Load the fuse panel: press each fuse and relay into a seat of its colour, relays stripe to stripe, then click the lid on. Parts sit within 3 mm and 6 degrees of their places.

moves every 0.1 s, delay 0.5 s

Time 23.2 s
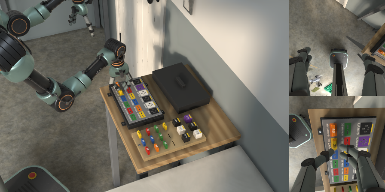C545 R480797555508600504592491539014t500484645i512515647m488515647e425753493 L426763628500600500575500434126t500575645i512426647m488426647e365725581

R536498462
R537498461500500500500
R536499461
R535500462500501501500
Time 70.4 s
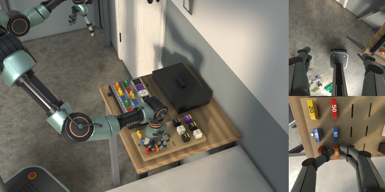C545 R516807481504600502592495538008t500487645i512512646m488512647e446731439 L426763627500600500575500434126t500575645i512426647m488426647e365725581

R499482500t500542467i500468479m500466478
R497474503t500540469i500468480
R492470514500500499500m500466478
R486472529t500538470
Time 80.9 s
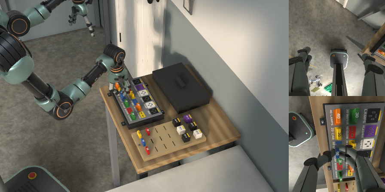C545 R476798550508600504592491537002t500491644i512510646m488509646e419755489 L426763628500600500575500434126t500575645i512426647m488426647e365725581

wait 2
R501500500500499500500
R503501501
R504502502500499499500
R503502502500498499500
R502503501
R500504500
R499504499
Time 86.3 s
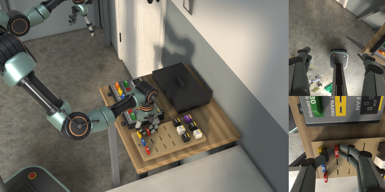C545 R507807501505600502592495538016t500483645i512516646m488516647e442740451 L426763627500600500575500434126t500575645i512426647m488426647e365725581

Rt500500499i500496500m500499499
R498496499t500509496i500494498m500492497
R498491500t500527485i500482491m500480490
R499481500t500539472i500471482m500468481
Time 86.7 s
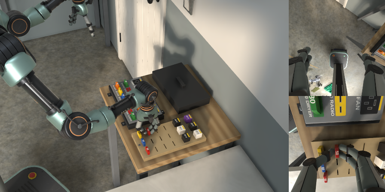C545 R507807502505600502592495538008t500487646i512512646m488511647e442741451 L426763627500600500575500434126t500575645i512426647m488426647e365725581

R497473502t500541468i500468480m500466478
R488471513501500500500i500468479m500465477
R478473525501500499500
R470483535
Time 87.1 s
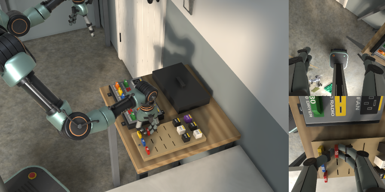C545 R507805502505600502592495538004t500489645i512510646m488509647e442740450 L426763627500600500575500434126t500575645i512426647m488426647e365725581

R467493540500500499500t500539470
R467498541501500498500
R469499538
R475503530
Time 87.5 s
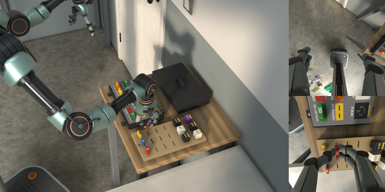C545 R503794507505600503592494538002t500491644i512510646m488509646e443739449 L426763627500600500575500434126t500575645i512426647m488426647e365725581

R481508522
R488512512500500499500
R495512504
R498507500
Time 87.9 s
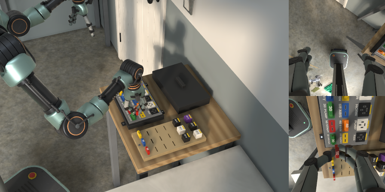C545 R489793524508600503592492538002t500491644i512510646m488509646e434749462 L426763628500600500575500434126t500575645i512426647m488426647e365725581

hold
R499499499
hold
R499499500
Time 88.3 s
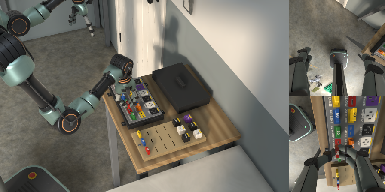C545 R484797530508600503592491538002t500491644i512510646m488509646e428753469 L426763628500600500575500434126t500575645i512426647m488426647e365725581

R500500501
R502501501500499501500
R503502501500498502500
R504502501
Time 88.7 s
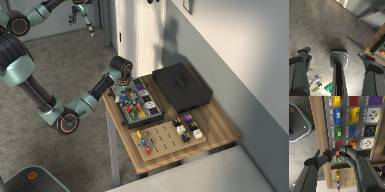C545 R484798530508600503592491538002t500491644i512510646m488509646e428753469 L426763627500600500575500434126t500575645i512426647m488426647e365725581

R503503501499499500500
R501503501499499500500
R499504501
R498504500
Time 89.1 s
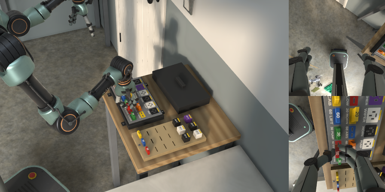C545 R486799531507600503592492539002t500491644i512510646m488509646e429753470 L426763627500600500575500434126t500575645i512426647m488426647e365725581

R498505499
R498506498t500538471i500467479
R498506498
R498506498
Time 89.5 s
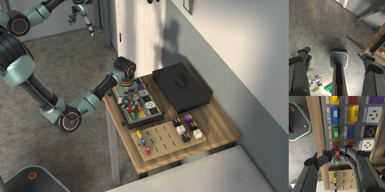C545 R487801531506600503591493540002t500491644i512510646m488509646e429753471 L426763628500600500575500434126t500575645i512426647m488426647e365725581

R498508498
R498509498
R498510498
R498512498
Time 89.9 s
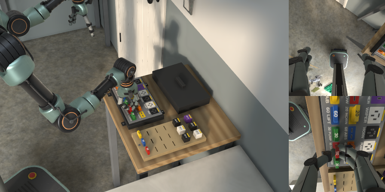C545 R487802531507600503591493540002t500491644i512510646m488509646e429753471 L426763627500600500575500434126t500575645i512426647m488426647e365725581

R498512498
R498511498t500539469i500468480m500465478
hold
R498511498
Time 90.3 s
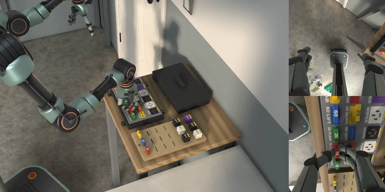C545 R487803531507600503591492540002t500491644i512510646m488509646e429753472 L426763627500600500575500434126t500575645i512426647m488426647e365725581

hold
hold
R498507498t500527483i500478489m500476488
R499503498t500507497i500494498m500494498
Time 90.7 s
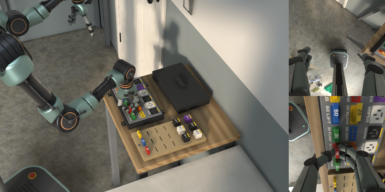C545 R487804531508600503591492540001t500491644i512510646m488509646e428753472 L425763627500600500575500434126t500575645i512426647m488426647e365725581

R499501499t500499500i500501500m500501500
R499499499t500498500i500502500m500502500
R498497499t500497500i500503500m500503500
R499492498
R500483496
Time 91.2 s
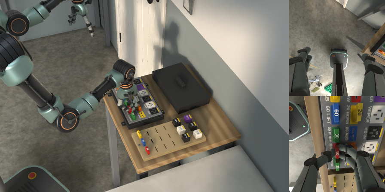C545 R487804531507600503591493541003t500490644i512511646m488510647e429753472 L426763628500600500575500434126t500575645i512426647m488426647e365725581

R501478492i500501500m500503500
R507485477t500498501
R513494460500501500500i500502501
R516499452t500497501
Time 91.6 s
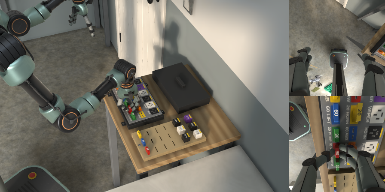C545 R487802531506600503591493540010t500487644i512514646m488513647e429753471 L426763628500600500575500434126t500575645i512426647m488426647e365725581

R517499449500501501500
R517498450i500501500
R516498451
R516499452500501500500
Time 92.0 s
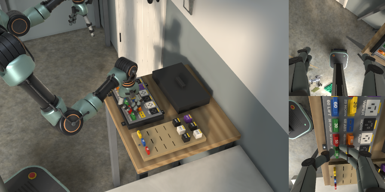C545 R490797522506600502591493540012t500485645i512514646m488515647e434749460 L426763628500600500575500434126t500575645i512426647m488426647e365725581

R516499452
R516500452
R513504459500501501500
R509513472
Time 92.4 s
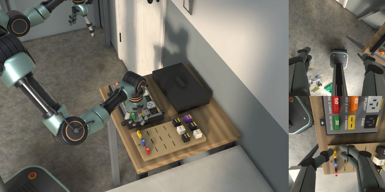C545 R499797498505600502592494539015t500483645i512516647m488516647e442735439 L426763627500600500575500434126t500575645i512426647m488426647e365725581

R504520485
R500519495
R499513499
R498507500
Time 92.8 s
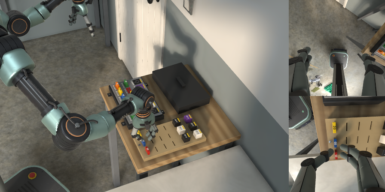C545 R506799479505600502593495537015t500483645i512516647m488516647e447718426 L426763627500600500575500434126t500575645i512426647m488426647e365725581

hold
hold
hold
R499499500t500504500i500496500m500495500
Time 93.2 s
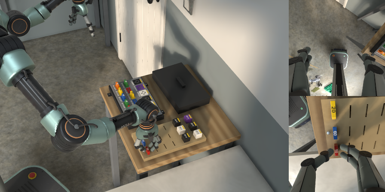C545 R507806477504600502593495537015t500483645i512516647m488516647e444723428 L426763628500600500575500434126t500575645i512426647m488426647e365725581

Ri500495500
R498499500t500505500i500495500m500495500
Rt500505500i500495500m500494500
Rt500499500i500495500m500494500
Rt500508496i500493497m500493497
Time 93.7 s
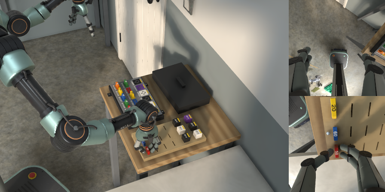C545 R507807477504600502593495537014t500484645i512516647m488515647e444724429 L426763627500600500575500434126t500575645i512426647m488426647e365725581

R499496500t500525486i500481490m500481490
R499491500t500539472i500471482m500471481
R498481500t500541468i500469480m500468479
R497474502i500468480m500467479
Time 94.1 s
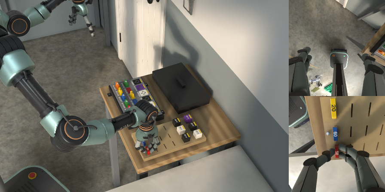C545 R507807477504600502593495537006t500486646i512510647m488509648e444724428 L426763627500600500575500434126t500575645i512426647m488426647e365725581

R494471514t500539470
R490473529
R487482541500500499500
R486492548
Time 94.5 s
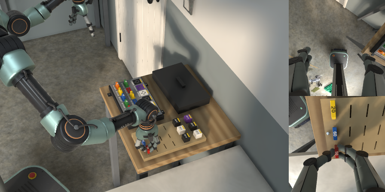C545 R507803477504600502593495537002t500490644i512509646m488509646e445720427 L426763627500600500575500434126t500575645i512426647m488426647e365725581

R485497551
R485498550
R484499550501500499500
R484499550
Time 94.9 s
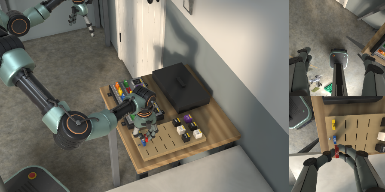C545 R504793488505600502593494538002t500490644i512509646m488509646e447721429 L426763627500600500575500434126t500575645i512426647m488426647e365725581

R485499548500500499500
R485499549
R485499550500500499500
R484499551
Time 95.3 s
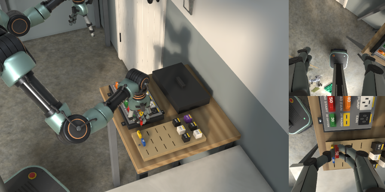C545 R497793512506600503593493537002t500490644i512509646m488509646e441740448 L426763628500600500575500434126t500575645i512426647m488426647e365725581

R484499550
R485498549501500499500
R486498546
R486499543
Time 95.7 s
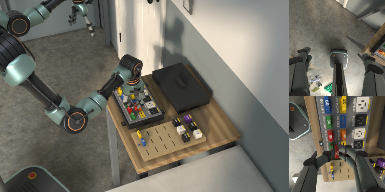C545 R492793531506600503593493537002t500490644i512509646m488509646e435750472 L426763627500600500575500434126t500575645i512426647m488426647e365725581

R489504535500499499500
R492509524
R495511512
R498511504
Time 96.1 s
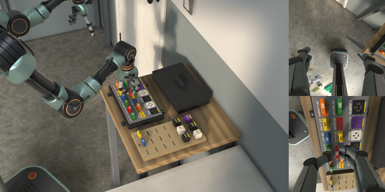C545 R485793555507600503592492537002t500490644i512509646m488509646e428751493 L426763628500600500575500434126t500575645i512426647m488426647e365725580

R499506499
hold
R499499499t500538471i500467479m500467478
hold
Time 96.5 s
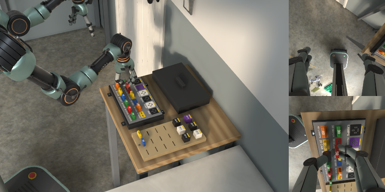C545 R482796564508600503592492538002t500490644i512509646m488509646e424749503 L426763628500600500575500434126t500575645i512426647m488426647e365726580

hold
R501500500
R503501501500499500500
R504502501
R504502501500498500500
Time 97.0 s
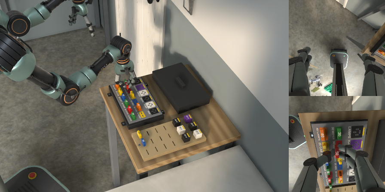C545 R482798564508600503592491538002t500490644i512509646m488508646e424749503 L426763628500600500575500434126t500575645i512426647m488426647e365726580

R503502501
R501502501
R499504500
R498504500
